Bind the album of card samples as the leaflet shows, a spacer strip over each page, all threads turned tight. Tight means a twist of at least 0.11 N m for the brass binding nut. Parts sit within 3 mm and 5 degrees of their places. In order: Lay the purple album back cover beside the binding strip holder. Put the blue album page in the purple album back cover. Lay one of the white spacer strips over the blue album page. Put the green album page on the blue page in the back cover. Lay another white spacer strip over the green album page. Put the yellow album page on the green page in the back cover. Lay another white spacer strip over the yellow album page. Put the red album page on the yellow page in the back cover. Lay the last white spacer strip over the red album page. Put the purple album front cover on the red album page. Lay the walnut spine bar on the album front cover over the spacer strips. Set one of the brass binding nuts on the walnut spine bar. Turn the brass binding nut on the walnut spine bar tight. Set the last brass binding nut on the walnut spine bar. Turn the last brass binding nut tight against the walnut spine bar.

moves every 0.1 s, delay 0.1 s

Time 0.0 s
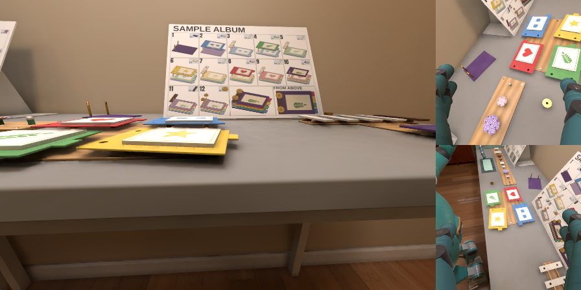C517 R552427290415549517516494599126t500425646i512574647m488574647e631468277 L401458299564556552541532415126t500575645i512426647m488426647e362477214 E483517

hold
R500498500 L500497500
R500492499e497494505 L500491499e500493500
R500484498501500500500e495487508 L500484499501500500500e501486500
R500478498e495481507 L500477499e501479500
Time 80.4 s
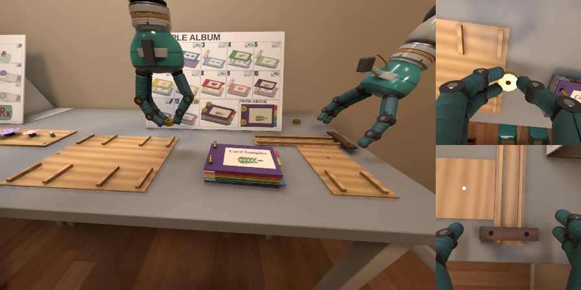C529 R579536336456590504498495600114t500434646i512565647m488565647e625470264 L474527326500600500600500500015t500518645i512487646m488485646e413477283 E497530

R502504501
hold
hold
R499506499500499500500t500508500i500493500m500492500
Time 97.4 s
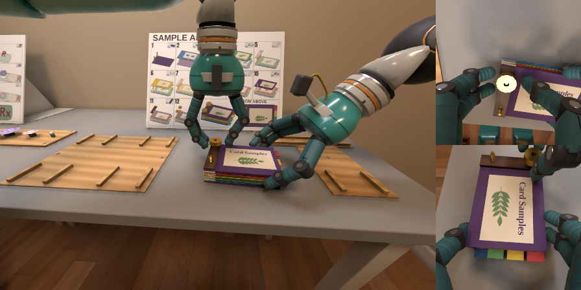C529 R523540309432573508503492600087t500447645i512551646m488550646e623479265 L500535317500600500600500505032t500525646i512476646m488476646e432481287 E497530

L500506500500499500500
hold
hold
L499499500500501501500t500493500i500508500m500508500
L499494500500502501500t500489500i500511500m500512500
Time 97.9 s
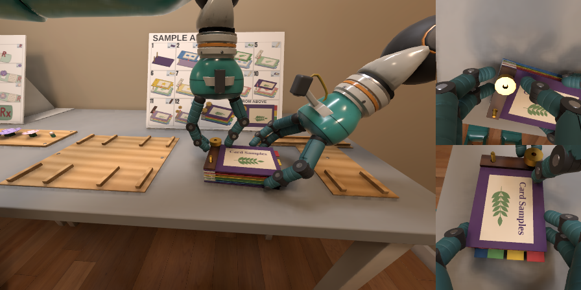C529 R522540309432573508503492600086t500447645i512551646m488550646e623479265 L501536317501600500599499511031t500524645i512476646m488476646e431482287 E497530

Li500511500
L500497500500502500500t500498499i500502499m500502499
L500499500500502500500t500495497i500503498m500503498
L500499500500503500500t500490496i500506497m500506497
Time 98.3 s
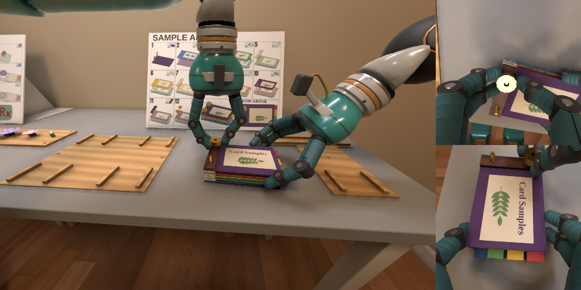C529 R523540309432573508503492600087t500447645i512551646m488550646e623479265 L500535317500600500600500509018t500518646i512484647m488483647e431481287 E497530

L500499500500513500500t500490496
L500499500500524500500t500490496i500507498m500508497
L500500500500538500500
L500500500500549500500
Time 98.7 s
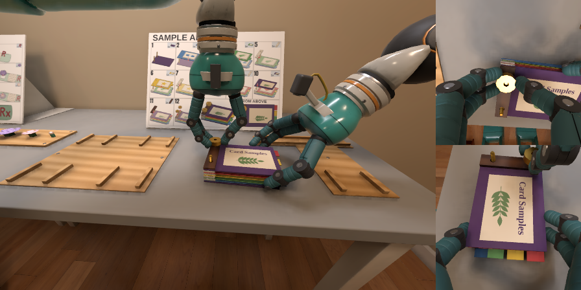C529 R522540309432573508503492600087t500447645i512551646m488550646e623479265 L500535317500600500599500489015t500516645i512485646m488483646e431481287 E497530

L499499500499554499500e499493501
L499499500499555499500
R500500500499500500500 L499500500500555500500
L500500500500555500500
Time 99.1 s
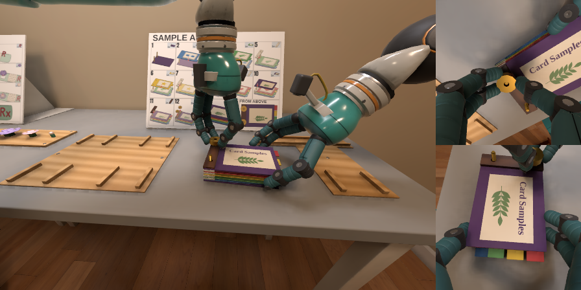C529 R522540309432573508503492600087t500447645i512551646m488550646e623479265 L500535317500600500555500416015t500516645i512485646m488484646e431478287 E497530

L500499500499555500500
L499499500499555500500e499493501
R500501499 L499500500500555499500
L500500500500555499500
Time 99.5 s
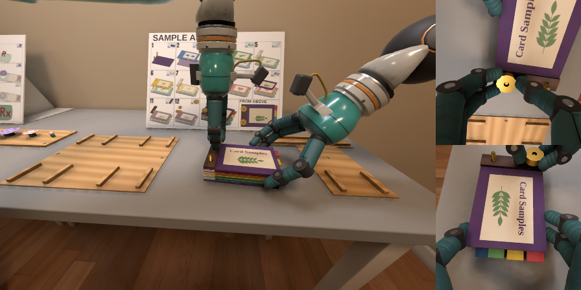C529 R522540309432573508503493600087t500447645i512551646m488550646e623479265 L500535316499600500485500401015t500516645i512485646m488484646e431477288 E497530

L500500501499555500500
L500499501499555500500
L500499501500555500500e500494500
L500500501500555499500
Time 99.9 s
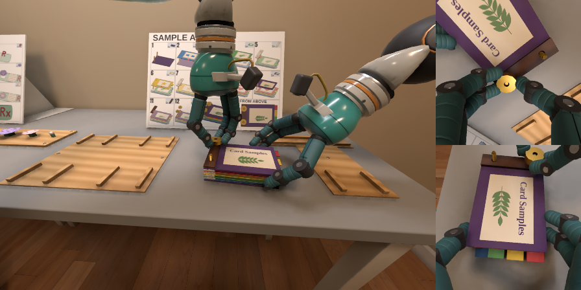C529 R523540309432573508503492600087t500447645i512552646m488550646e623479265 L500535317500600500417500444015t500516645i512485646m488484646e430476288 E497530

L501499501499555499500
L501500500499555500500
L501499500500555500500
L501500500500555500500e501495501
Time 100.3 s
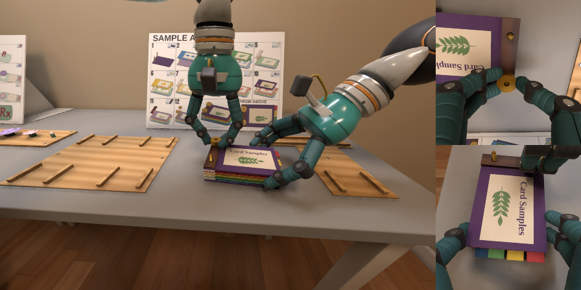C529 R523541309432573508504493600087t500447645i512552646m488550646e623479265 L499535317500600500403500524015t500516645i512485646m488484646e430475288 E497530

L502500500500555500500
L502499500499553499500
L502499500499540499500
L501499500500526500500
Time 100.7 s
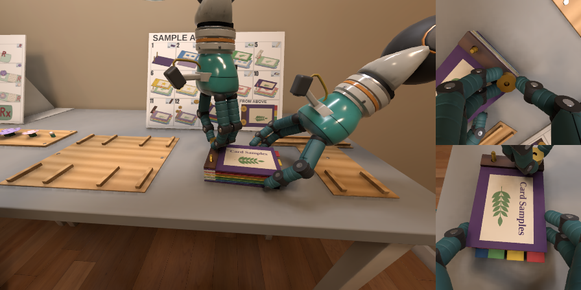C529 R523540309432573508503493600087t500447645i512552646m488550646e623479265 L499535317500600500451500587015t500516645i512485646m488484646e431473288 E497530

L501500500500520500500
L501499500500518500500
L501499500500518500500
L501499500500521500500
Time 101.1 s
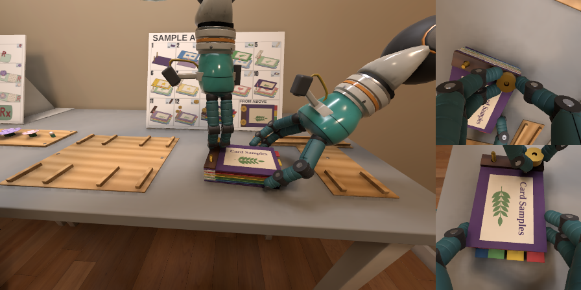C529 R523540309432573508503493600087t500447645i512552646m488550646e623479265 L500535317500600500483500599015t500516645i512485646m488484646e431473288 E497530

L501500500500533499500e500496500
L501500500500547499500
L501499499500554500500
L501500499499553500500
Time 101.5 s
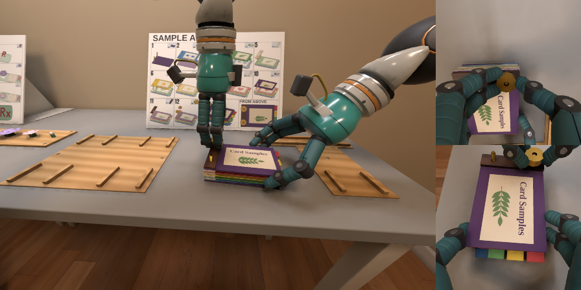C529 R523540309432573508503492600087t500447645i512552646m488550646e623479265 L500535317500600500533500594015t500516645i512485646m488484646e431472288 E497530

R500500500 L501500500499546500500
L501500500500535499500
L500500499500520499500
L500499500500507500500
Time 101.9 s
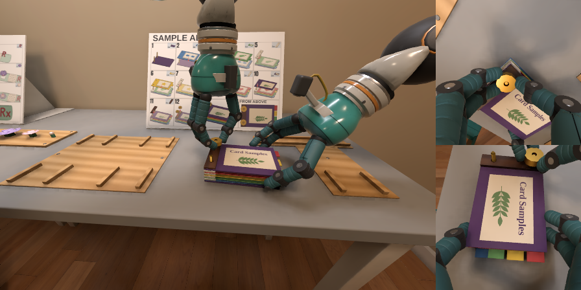C529 R523540309432573508503493600087t500447645i512552646m488550646e623479265 L500535317500600500587500550015t500516644i512485646m488484646e431473288 E497530

hold
hold
hold
L500500500500499500500t500495498i500503499m500504499
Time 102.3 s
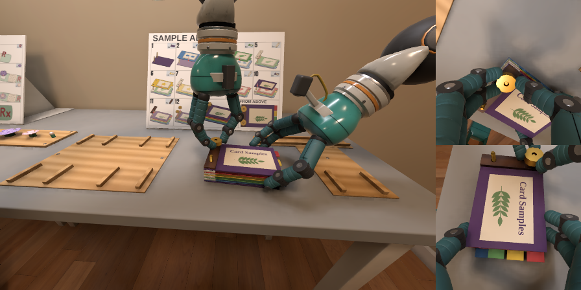C529 R523540309432573508503493600087t500447645i512552646m488550646e623479265 L500535317500600500588500547015t500516644i512485646m488484646e431472288 E497530

Lt500499500i500501500m500501500
L500500500500499500500t500501500i500499500m500499500
L500499500500496500500t500503500i500498500m500498500
L500499500500487500500t500503500i500497500m500497500e499496500
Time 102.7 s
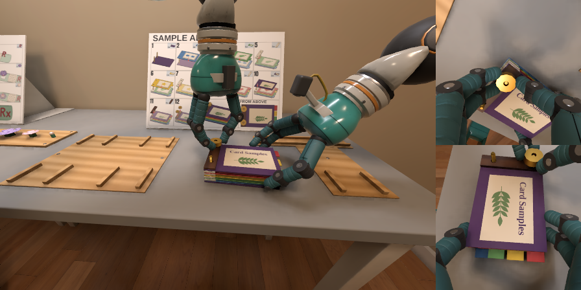C529 R523540309432573508503493600087t500447645i512551646m488550646e623479265 L500535317500600500587500549018t500517645i512483646m488482647e431473288 E497530

L500499500500476500500
L500499500500462500500
L499499500501451500500i500499499m500500499
L499499500501446501500
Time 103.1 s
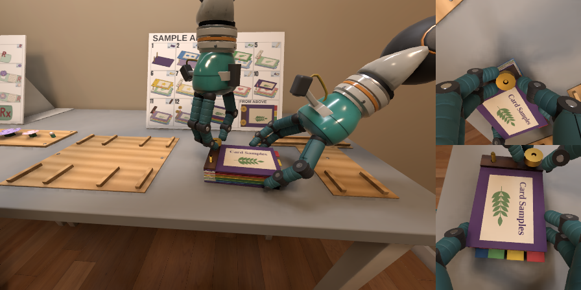C529 R523541309432573508503493600087t500447645i512551646m488550646e623479265 L500535317500600500549500587023t500520645i512481646m488480646e431472288 E497530

L499499500500445500500t500502500i500498500m500499500e500499500
L500499500500445500500
L499499500500444500500m500498501
L499501499500444500500t500501500
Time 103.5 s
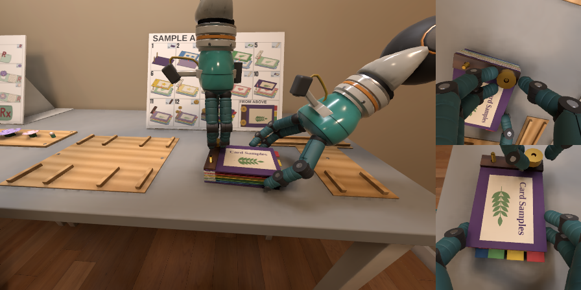C529 R523541309432573508503493600087t500447645i512551646m488550646e623479265 L500534317500600500478500598025t500521645i512479646m488480646e431472288 E497530

L499500500500445501500
L500500500500445501500e500499501
L500500499501445500500
L499500499501445500500
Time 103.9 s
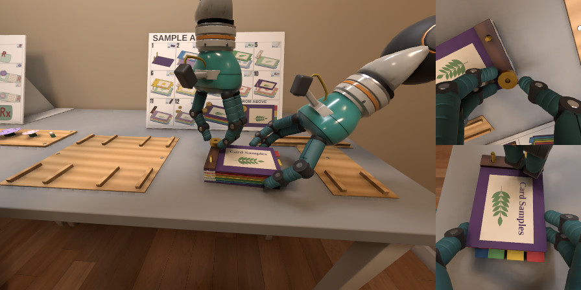C529 R523540309432573508503493600087t500447645i512551646m488550646e623479265 L500534317500600500408500539026t500522645i512479646m488479647e430473288 E497530

L500499500500445500500
L500500500500445501500t500501501
L500500499500445501500e501501499
L501500499500444500500
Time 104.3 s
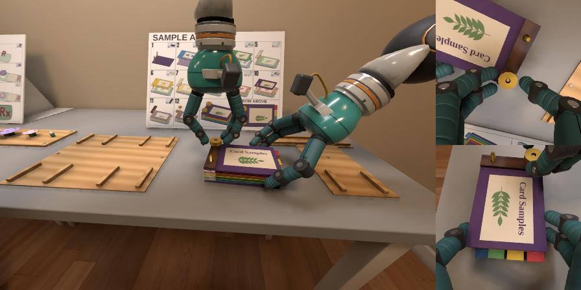C529 R523540309432573508503493600087t500447645i512551646m488550646e623479265 L500534317499600500405499468027t500522645i512479646m488479647e430474288 E497530

L500500499501444500500
L500501499501445500500
L501500500500445500500e500501500
L501500500500445500500
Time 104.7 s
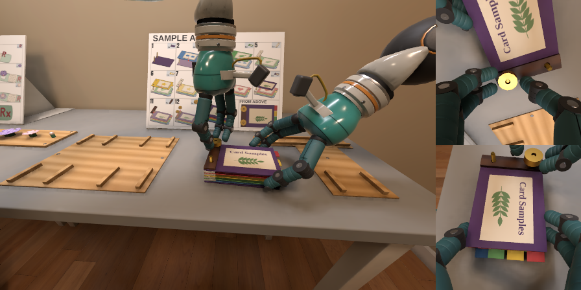C529 R523541309432573508503493600087t500447645i512551646m488550646e623479265 L500534316500600500470500405027t500523646i512479646m488479647e431476288 E497530

L500500500500445501500
L500500500500445500500
L501500501501445500500e500502500
L501501500501445501500
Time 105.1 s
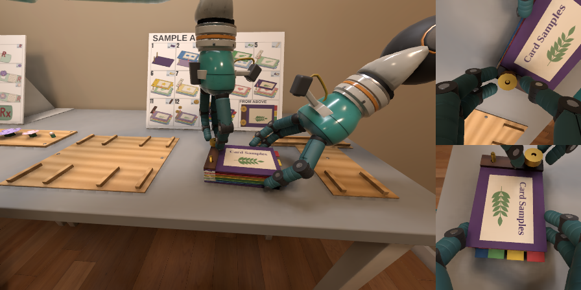C529 R522540309432573508503493600087t500447645i512551646m488550646e623479265 L500534317500600500550500414027t500523646i512479646m488479647e431478288 E497530

L501501500500445501500
L500501501500444500500
L500501501501446500500
L500502500501454501500e500502500
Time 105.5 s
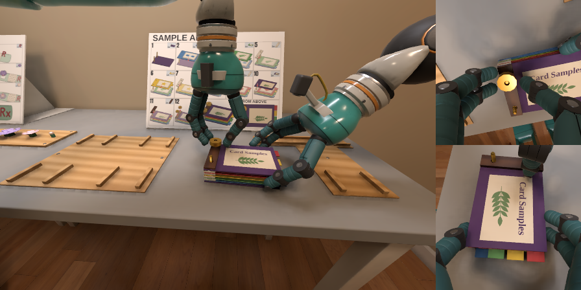C529 R522540309432573508503493600087t500447645i512551646m488550646e623479265 L500535317500600500598500479027t500523646i512479646m488479647e431480287 E497530

L500501500500465500500
L500500500500480500500
hold
hold
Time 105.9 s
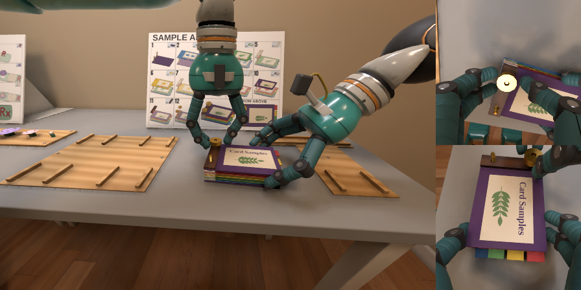C529 R522540309432573508503493600087t500447645i512551646m488550646e623479265 L500535317500600500599500513027t500523646i512479646m488479647e431480287 E497530

hold
Lt500494500i500508501m500505500
L500500500500501500500i500509501
L500500500500502500500t500494500i500505500m500505500
L500499500500504500500t500494500m500505500
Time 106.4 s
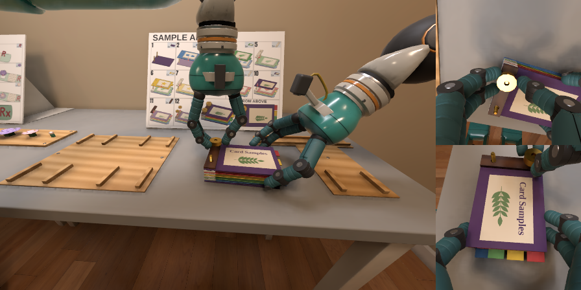C529 R523540309432573508503493600087t500447645i512551646m488550646e623479265 L500535317500600500599500511019t500519646i512484648m488482647e431480287 E497530

L500500500500512500500t500496498i500504498m500503499
L500500500500524500500t500492497i500508497m500505498
L500500500500538500500t500492496i500509497m500506497
L500500500499549499500
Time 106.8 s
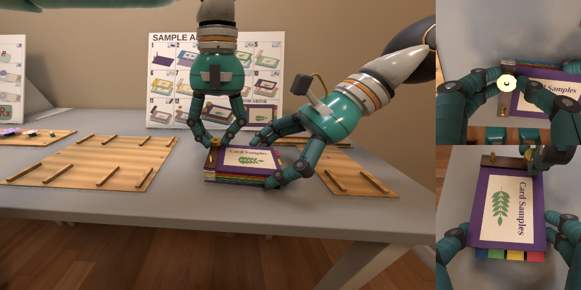C529 R523540309432573508503493600087t500447645i512551646m488550646e623479265 L500535317500600500599500484017t500517646i512485647m488483647e431480287 E497530

L500500499499554499500i500507498e499493500
L500499499500556500500t500492497m500506498
L500499500500556500500t500490496i500508497m500507498
L499500500499555500500t500489496i500509497
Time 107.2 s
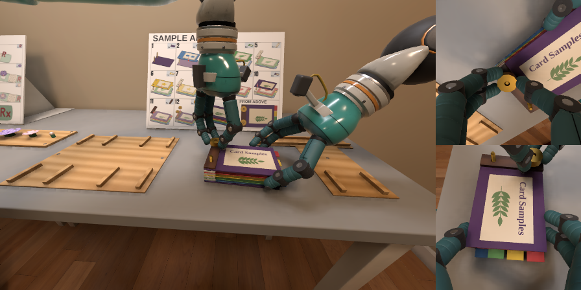C529 R523540309432573508503493600087t500447645i512551646m488550646e623479265 L500535316500600500556500417016t500517646i512485647m488483646e431478287 E497530

L499499500499555499500m500508498
L500499500500555499500m500508497
L499500500500555500500e499494501
L499500501500556500500
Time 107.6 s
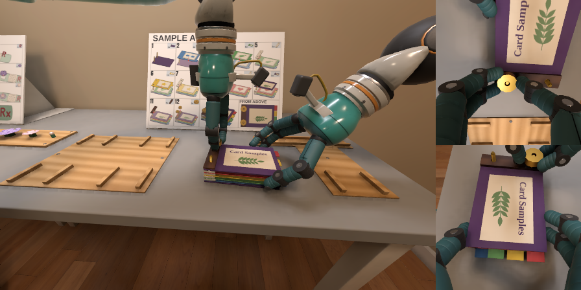C529 R523540309432573508503493600087t500447645i512551646m488550646e623479265 L500535316500600500477500403016t500517646i512486647m488484646e431477287 E497530

L499499501499556500500
L500499501499555500500
L500500501500555500500
L500500501500555499500e499495500
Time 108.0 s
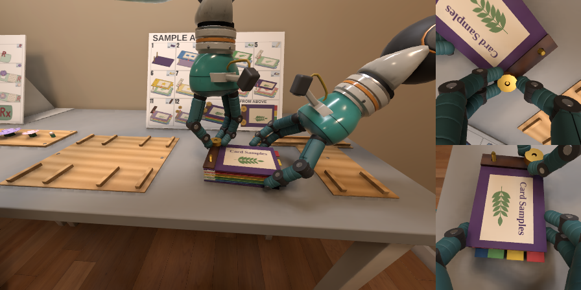C529 R523540309432573508503493600087t500447645i512551646m488550646e623479265 L500535317500600500408500461016t500517646i512486647m488484646e430475288 E497530

L500499501499555499500
L500499501499553500500
L500501500500540500500
L501500500500526500500
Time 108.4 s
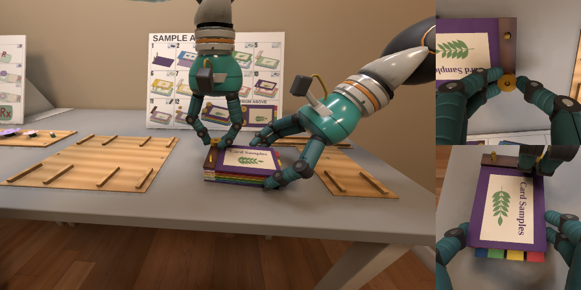C529 R523541309432573508503493600087t500447645i512552646m488550646e623479265 L499535317500600500404500529016t500517646i512486647m488484646e430474288 E497530

L501499500500520500500
L501499500500519500500
L500500500500518500500
L500500500500518500500
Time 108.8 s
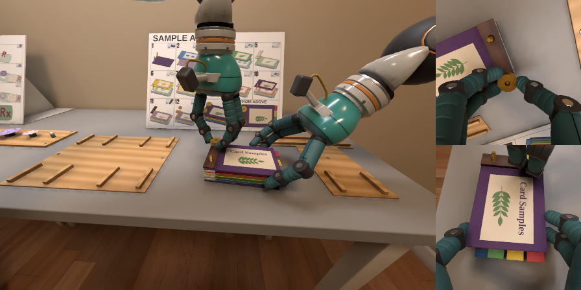C529 R523541309432573508503493600087t500447645i512552646m488550646e623479265 L500535317500600500420500559016t500517646i512486647m488484646e431474288 E497530

L501500500500518500500
L501499500500518500500e501496501
L501499500500518500500
L501499500500518500500
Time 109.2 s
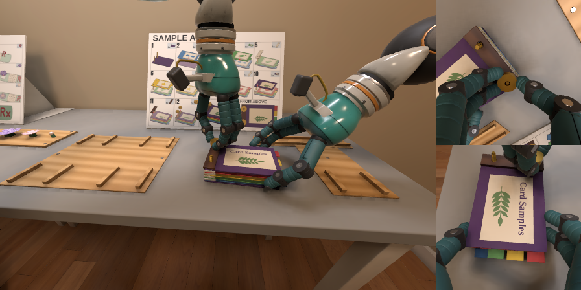C529 R523540309432573508503493600087t500447645i512552646m488550646e623479265 L500535317500600500439500579016t500517646i512486647m488484646e431473288 E497530

L501499500500518500500
L501500500500521500500
L501500501500534499500
L501500501500547499500
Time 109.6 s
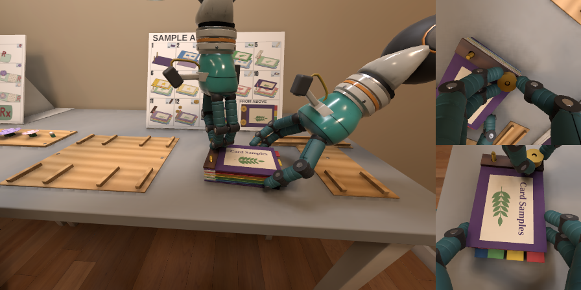C529 R523540309432573508503493600087t500447645i512551646m488550646e623479265 L500535317500600500464500593016t500517646i512486647m488484646e431473288 E497530

L501499500500554500500e501495500
L501499500500555500500
L501499500499555500500
L501501499499554500500
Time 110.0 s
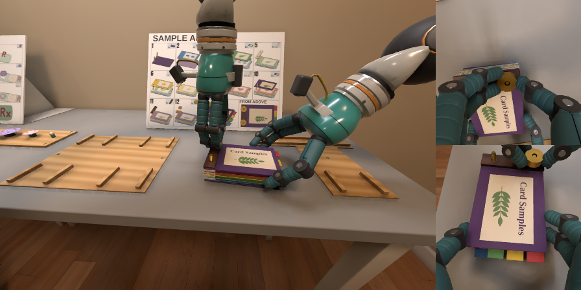C529 R523541309432573508503493600087t500447645i512552646m488550646e623479265 L500535317500600500552500586016t500517646i512486647m488484646e431472288 E497530

L501500499500546499500t500490496i500507498m500506498
L500500499500536499500t500489496m500507498
L500499500500520500500t500489495i500508497
Lt500490496i500507497m500506498
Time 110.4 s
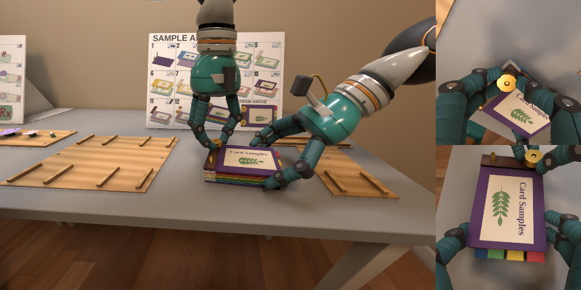C529 R523541309432573508503493600087t500447645i512551646m488550646e623479265 L500535317500600500588500548016t500517645i512485647m488483646e431472288 E497530

L500499500500501500500t500492497i500506498
Lm500506498
hold
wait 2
L500500500500499500500t500495498i500504499m500504499
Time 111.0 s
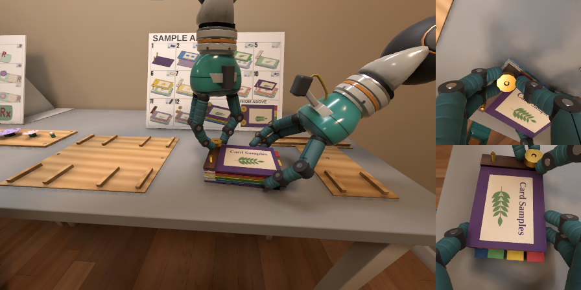C529 R523540309432573508503493600087t500447645i512551646m488550646e623479265 L500535317500600500588500547016t500517645i512485647m488483647e431472288 E497530

Lt500499500i500501500m500501500
L500500500500499500500t500501500i500499500m500499500
L500499500500497500500t500502500i500498500m500498500
L500499500500487500500t500503500i500496500m500496500e500496501
